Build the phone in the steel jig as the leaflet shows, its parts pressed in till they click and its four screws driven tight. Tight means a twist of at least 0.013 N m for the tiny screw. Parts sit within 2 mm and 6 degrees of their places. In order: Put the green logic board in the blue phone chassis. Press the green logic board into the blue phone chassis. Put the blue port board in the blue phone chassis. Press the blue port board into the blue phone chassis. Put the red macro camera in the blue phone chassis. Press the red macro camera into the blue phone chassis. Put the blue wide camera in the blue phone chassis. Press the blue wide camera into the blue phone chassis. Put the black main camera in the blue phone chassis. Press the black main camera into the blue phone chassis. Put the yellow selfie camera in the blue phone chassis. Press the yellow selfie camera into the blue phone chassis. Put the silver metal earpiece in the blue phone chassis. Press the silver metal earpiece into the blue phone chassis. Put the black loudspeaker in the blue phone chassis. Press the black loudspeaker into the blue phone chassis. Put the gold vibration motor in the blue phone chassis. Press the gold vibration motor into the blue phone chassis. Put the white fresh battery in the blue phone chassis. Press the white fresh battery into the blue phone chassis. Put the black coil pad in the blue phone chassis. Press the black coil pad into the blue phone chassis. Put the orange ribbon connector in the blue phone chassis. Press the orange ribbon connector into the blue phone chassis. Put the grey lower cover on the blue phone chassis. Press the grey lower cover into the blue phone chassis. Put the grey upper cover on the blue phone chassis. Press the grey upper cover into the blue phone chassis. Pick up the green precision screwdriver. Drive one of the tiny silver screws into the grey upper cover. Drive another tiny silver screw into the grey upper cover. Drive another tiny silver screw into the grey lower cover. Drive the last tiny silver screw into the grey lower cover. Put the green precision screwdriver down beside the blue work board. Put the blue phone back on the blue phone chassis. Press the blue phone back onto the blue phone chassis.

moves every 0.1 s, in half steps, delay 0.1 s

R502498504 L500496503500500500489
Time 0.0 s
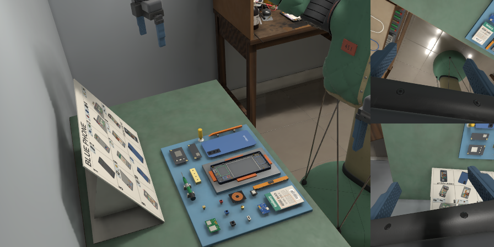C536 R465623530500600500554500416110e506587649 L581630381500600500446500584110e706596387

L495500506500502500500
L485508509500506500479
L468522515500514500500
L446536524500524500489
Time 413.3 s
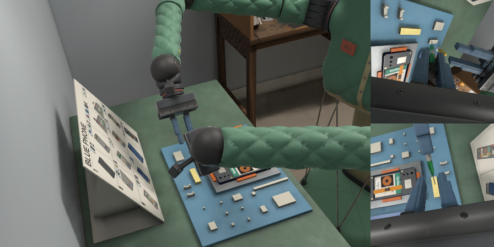C536 R486671461521571432405499470021e490620624 L491673448479570568471429564012e628625392

R510520475
R511526470
R510524475
R508518481
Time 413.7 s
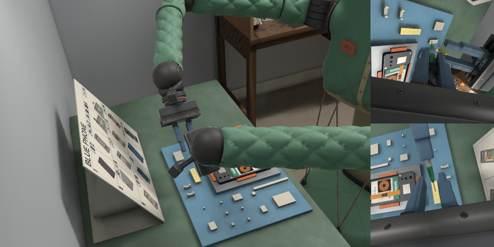C536 R488676455521571433405499470021e489621618 L491673448479570568471429564012e628625392

R507510488
R505504494
R504502498
R503500500
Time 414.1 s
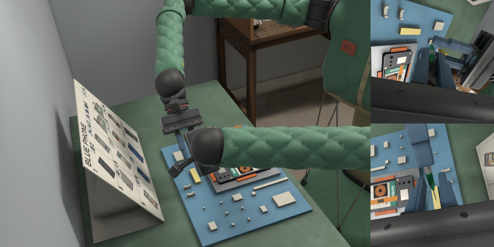C536 R489679452521571432405499470021e489622615 L491673448479570568471429564012e628625392

hold
R502498501501500498479
hold
hold
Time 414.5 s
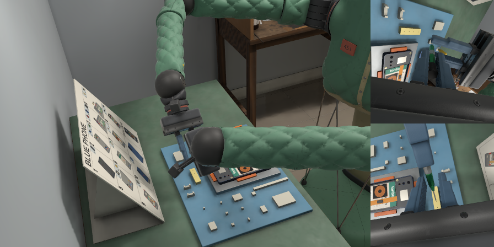C536 R489680452521571433405500470021e489623614 L491673448479570568471429564012e628625392

hold
hold
hold
L503496502500500500514
hold
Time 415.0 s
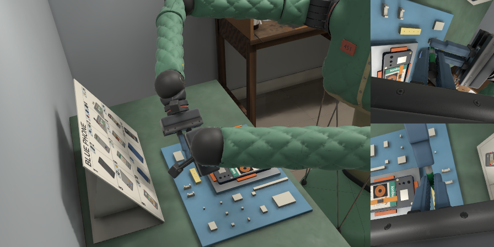C536 R489680452521571433405500470008e489623614 L491673448479570568471429564012e628625392

hold
hold
L502492497
L506484489
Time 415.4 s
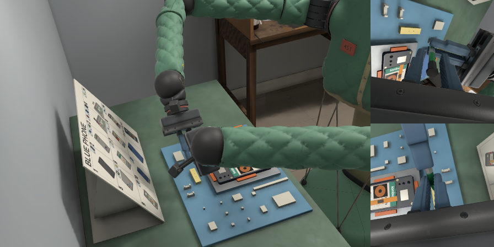C536 R489680452521571433405500470008e489623614 L491673448479570569471429564026e628625392

L510470475
L514456460e502492501
L518448451
L520450449e502512497
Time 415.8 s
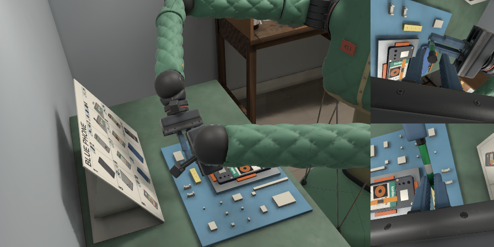C536 R489680452521571433405500470008e489623614 L493666441479570569471429564026e631623391

R500500500502500501500 L523464444e508528493
R498506499509500505500 L530480432
R494514498522500507500e507472449 L539492418
R487522497534500512500 L544502412
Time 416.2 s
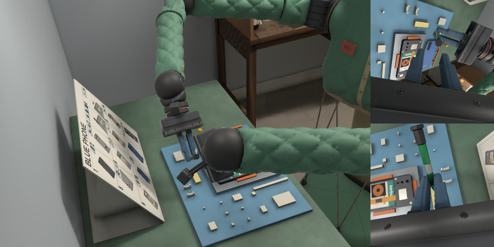C536 R488681452520575437405500470008e489622613 L498660427479570568471429564026e637624388

R484530498543500513500 L544508415
R482538496546502516500 L538510426e512516494
R483538499546502516500 L530506439
R483534505546500516500 L525502456
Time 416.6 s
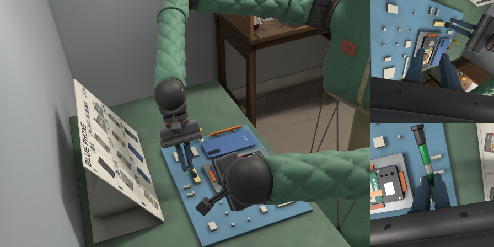C536 R485689450512592463404500470008e493611597 L507662408479570569471428564026e645627385

R485532509545500515500 L519502469
R493526509542500515500 L510500480
R498522509531500512500 L506498492
R499520507518500506500
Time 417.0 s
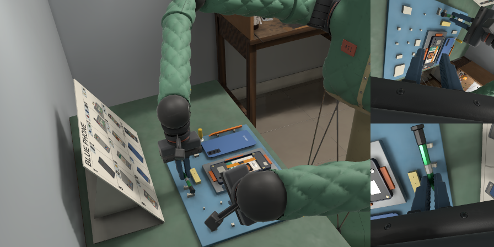C536 R482696451502600494404500470008e499605578 L510663402479570569471429564026e648628384

R498518506e507518462
R499512504502500501500e502520471
R500506503e500522477
R503504502
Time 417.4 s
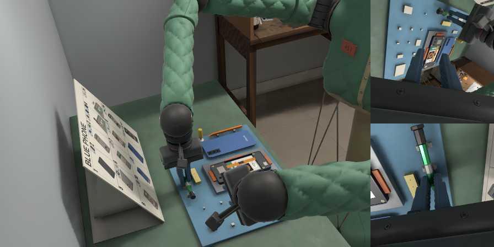C536 R482700452500600500404500470008e500605572 L510663402479570569471429564026e648628384

R502502501
R502500501
R500500503500500500514
hold
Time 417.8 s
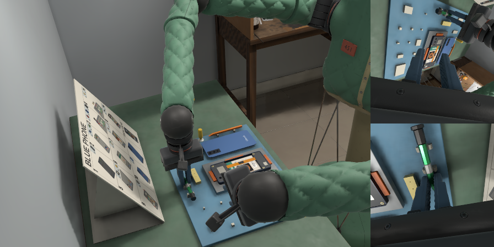C536 R482701451500600500404500470008e500605572 L511663401479570569471429564026e648628384

hold
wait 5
R501496506 L499496504
hold
hold
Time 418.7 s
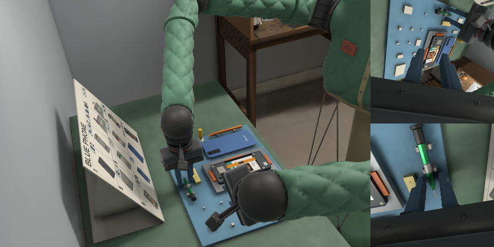C536 R482701452500600500404500470022e500605572 L510663401479570569471429564026e648628384

hold
R500490503 L503488500490500497500
R500480503 L507480498478500493500
R505468507 L522474492463498489500e487446513
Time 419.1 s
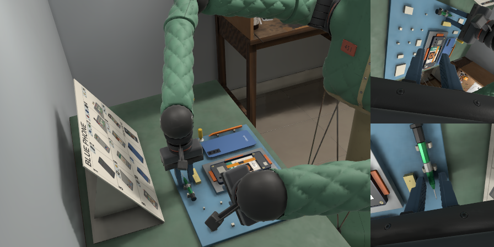C536 R482701452500600500404500470022e500605572 L510662401480572567470431566026e648627384

R509462512500498500500 L538478481450498486500e497434513
R517462521500492500500 L554484474442500483500e507436513
R523468529498484499509 L560498469444500481500e509446512
R532478537500470500500 L552508470445498482500e500454513
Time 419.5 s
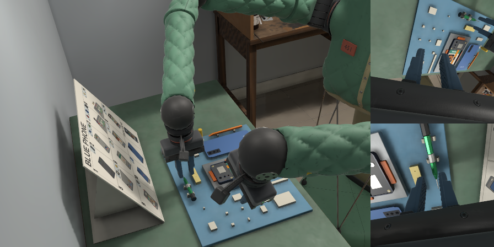C536 R484694454500600500405500468022e501601575 L518659397488592538464460584026e652613386

R538482545500456500523 L538514474450498483500e490460515
R545490553500444500500 L521514486463500486500
R550494559501438498513 L508508496478500493500
R555496563501436498500e487510543 L502504501490500497500
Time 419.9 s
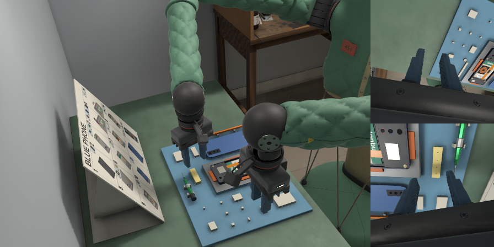C536 R492691463499600500420499441045e499599586 L526662391499600504461495592026e654603388

R558496566501436498514e488508544
R558496566500436500500e488512544
R553498562500438500513e489516543 L503498502
R548500558501436498500e489520537
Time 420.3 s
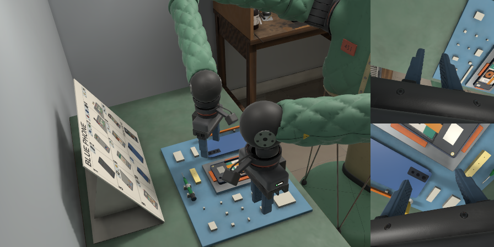C536 R504691477499600500457500410072e497598598 L526663391500600500460500592026e654602388

R543502552501438498504e489522530 L500496503
R538506545501440498500e490522525
R533510536501446498500e490524515
R525514527500456500500e490526510
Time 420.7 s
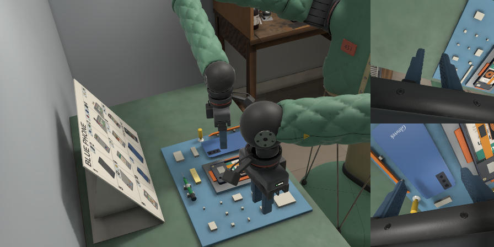C536 R513692488500600500503500400089e495600608 L526663391500600500460500592026e654602388

R515516517500470500500e492524501
R509514512501482498500e492522497
R502508504500492500500e495516491
R500502503
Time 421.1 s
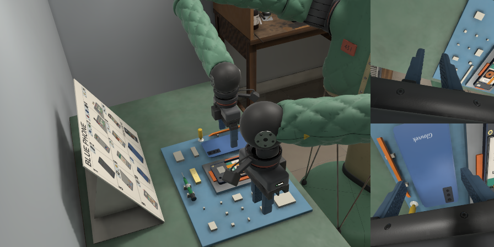C536 R517695492500600500528500404089e494603611 L526663391500600500460500592026e654602388

hold
hold
hold
R502506501
R502514501
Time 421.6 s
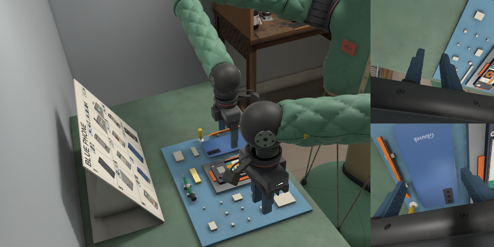C536 R517696492500600500529500404089e494603611 L526663391500600500460500592026e654602388

R500520503
R500520503
R502516504
R503510502
